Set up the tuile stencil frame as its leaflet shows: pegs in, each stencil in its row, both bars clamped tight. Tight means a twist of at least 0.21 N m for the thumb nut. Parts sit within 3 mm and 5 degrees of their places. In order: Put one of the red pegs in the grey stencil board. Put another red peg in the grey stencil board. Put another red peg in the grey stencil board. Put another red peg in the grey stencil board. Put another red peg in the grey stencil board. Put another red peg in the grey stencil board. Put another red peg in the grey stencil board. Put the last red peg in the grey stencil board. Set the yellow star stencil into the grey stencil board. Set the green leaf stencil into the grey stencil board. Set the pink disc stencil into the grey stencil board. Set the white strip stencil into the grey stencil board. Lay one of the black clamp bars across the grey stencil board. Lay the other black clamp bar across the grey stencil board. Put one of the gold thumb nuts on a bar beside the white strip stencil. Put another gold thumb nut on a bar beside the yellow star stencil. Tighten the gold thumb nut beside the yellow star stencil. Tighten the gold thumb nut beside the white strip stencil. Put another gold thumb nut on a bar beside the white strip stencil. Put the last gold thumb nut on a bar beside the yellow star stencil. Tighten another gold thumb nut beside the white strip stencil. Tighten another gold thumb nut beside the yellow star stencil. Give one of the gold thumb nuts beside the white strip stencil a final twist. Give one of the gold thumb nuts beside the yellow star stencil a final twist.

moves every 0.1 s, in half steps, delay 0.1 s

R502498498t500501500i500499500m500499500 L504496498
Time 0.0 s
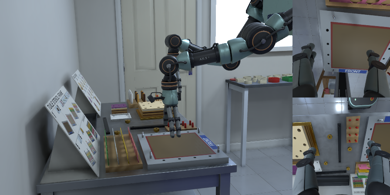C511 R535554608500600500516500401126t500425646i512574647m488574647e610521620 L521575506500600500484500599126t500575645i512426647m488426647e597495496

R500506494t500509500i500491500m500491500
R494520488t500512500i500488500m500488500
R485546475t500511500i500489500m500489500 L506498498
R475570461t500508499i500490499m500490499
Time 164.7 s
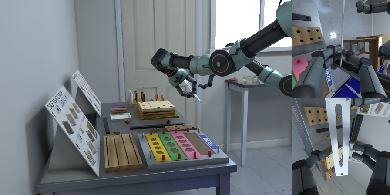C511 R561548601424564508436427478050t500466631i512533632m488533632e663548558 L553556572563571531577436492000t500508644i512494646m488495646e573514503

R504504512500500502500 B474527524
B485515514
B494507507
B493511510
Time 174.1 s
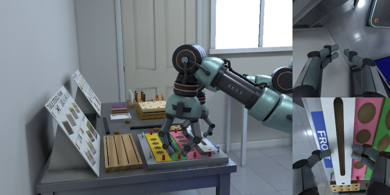C511 R552595532500600501401500487046t500468630i512531631m488531631e628533505 L518563423488599505592513462012t500515645i512486646m488486647e592540393

R502508500
R502508500
R502510498
R502510498
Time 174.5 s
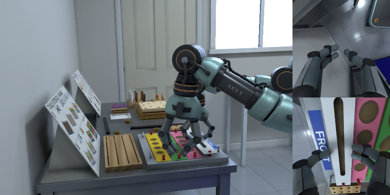C511 R552598532500600501401500487046t500468630i512531631m488531631e627533506 L518564423488599505592513462012t500515645i512486646m488486647e592540393

R502510500
R502510500
R504508500
R502504500
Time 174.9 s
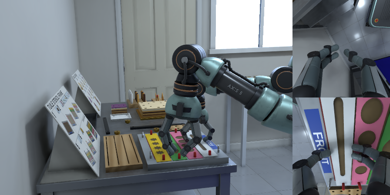C511 R552600532500600501401500487046t500468631i512531631m488531631e627533506 L518564423488599505592513462012t500515645i512486646m488486647e592540393

R502498500t500506497i500496498m500496497
hold
hold
hold
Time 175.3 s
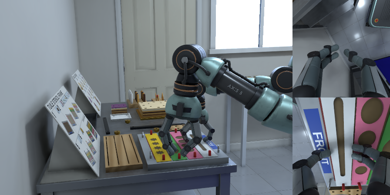C511 R552601532500600501401500487046t500468630i512531631m488531630e627533506 L518564423488599505592513462012t500515645i512486646m488486647e592540393

R504496498
hold
hold
Rt500504498i500497499m500496499
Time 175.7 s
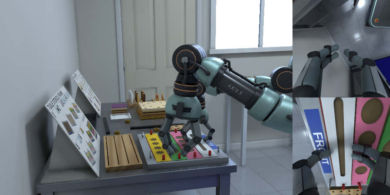C511 R552600532500600501401500487046t500468630i512531631m488531630e627533506 L518563423488599505592513462012t500515645i512486646m488486647e592540393

Rt500501500i500499500m500499500
Rt500499501i500501500m500501501
Rt500498503i500503502m500503503
Ri500503503m500503503
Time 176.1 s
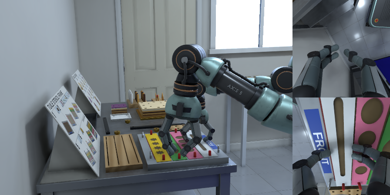C511 R552600532500600501401500487047t500467630i512531631m488532631e627533506 L518564423488599505592513462012t500515645i512486646m488486647e592540393

Rt500499501i500503504m500502503
hold
Rm500502502
R502498500i500503502
